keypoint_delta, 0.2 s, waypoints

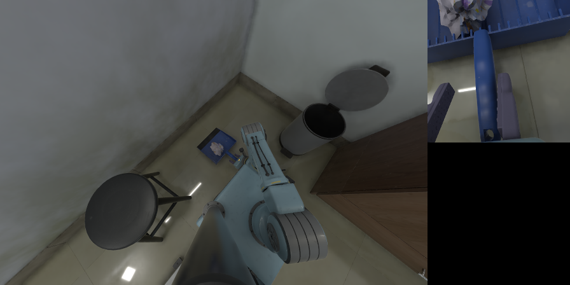R 165 1033 294, -58 61 54, 67 -1 74, 52. Camera 1096, 0 93 36, 100 0 0

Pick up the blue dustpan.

R493517502501499501501499501
